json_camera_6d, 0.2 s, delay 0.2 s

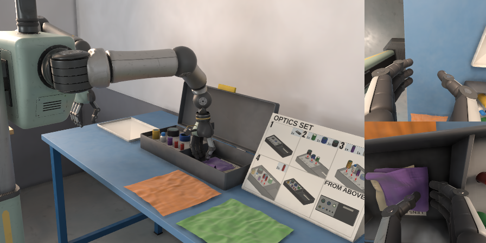R 90 140 1562, 4 97 23, -65 -15 74, 19, tips 0 -19 145, 23 17 146, 0 18 147, -23 17 146. L -422 -2 1657, -2 95 30, 76 -18 63, 52, tips 0 36 145, 23 -34 147, 0 -34 147, -23 -34 147. Base. Camera 647, 2 -95 -30
{"right": {"position": [0.090, 0.140, 1.562], "rotation": [-0.755, 0.178, -0.631, -0.654, -0.145, 0.742], "gripper": 0.019, "thumb": [0.000, -0.019, 0.145], "index": [0.023, 0.017, 0.146], "middle": [0.000, 0.018, 0.147], "ring": [-0.023, 0.017, 0.146]}, "left": {"position": [-0.422, -0.002, 1.657], "rotation": [-0.654, -0.240, 0.717, 0.756, -0.181, 0.629], "gripper": 0.052, "thumb": [0.000, 0.036, 0.145], "index": [0.023, -0.034, 0.147], "middle": [0.000, -0.034, 0.147], "ring": [-0.023, -0.034, 0.147]}, "base": [0.000, 0.000, 0.000]}

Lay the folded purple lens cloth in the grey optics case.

{"right": {"position": [0.084, 0.123, 1.565], "rotation": [-0.756, 0.175, -0.631, -0.655, -0.231, 0.720], "gripper": 0.027, "thumb": [0.000, -0.024, 0.145], "index": [0.023, 0.023, 0.147], "middle": [0.000, 0.023, 0.147], "ring": [-0.023, 0.022, 0.146]}, "left": {"position": [-0.422, -0.002, 1.657], "rotation": [-0.654, -0.240, 0.717, 0.756, -0.181, 0.629], "gripper": 0.052, "thumb": [0.000, 0.036, 0.145], "index": [0.023, -0.034, 0.147], "middle": [0.000, -0.034, 0.147], "ring": [-0.023, -0.034, 0.147]}, "base": [0.000, 0.000, 0.000]}
